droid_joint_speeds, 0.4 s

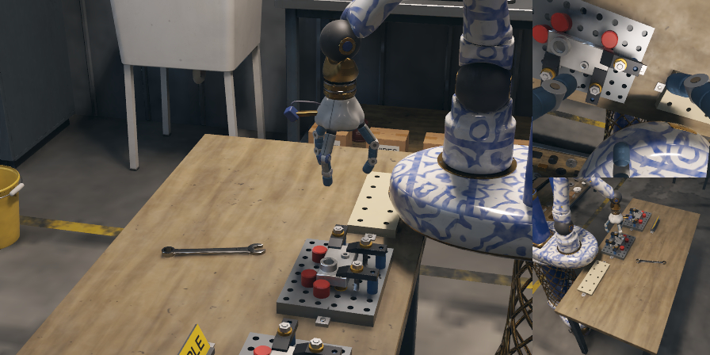R joints -88 6 -51 130 7 47 134, 308 198 214, 0 0 -100, -20 -98 0, 90, tips 0 -53 146, 46 27 147, -46 27 147. Torso joints 589. Base. Camera 10 1704 944, 25 -86 -44, -96 -27 -2

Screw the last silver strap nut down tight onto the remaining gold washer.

[0.00, -0.02, 0.01, 0.00, -0.02, 0.01, -0.03, 0.36, 0.000, 0.000, 0.000, 0.000, 0.000, 0.000, 0.000, 0.000, 0.000, 0.000, 0.000, 0.000, 0.000]
